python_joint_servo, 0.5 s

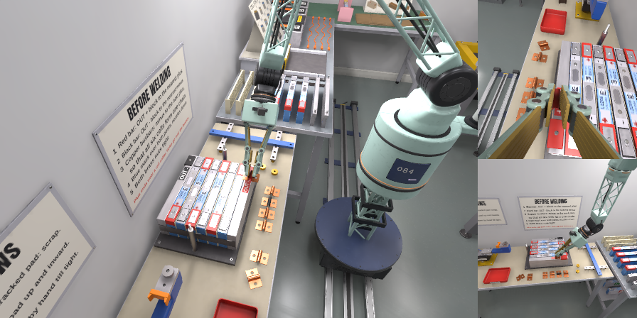R joints 81 43 127 88 42 15, 358 -593 173, 68 0 -73, 0 -100 -1, 12. Torso joints 224. Camera 1043 -472 904, -70 -17 -70, -24 97 0
arm.servo_j([1.407, 0.750, 2.217, 1.539, 0.735, 0.265])
arm.gripper.move(0.012)
torso.move(0.224)

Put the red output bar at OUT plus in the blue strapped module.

arm.servo_j([1.501, 0.769, 2.173, 1.420, 0.746, 0.301])
arm.gripper.move(0.000)
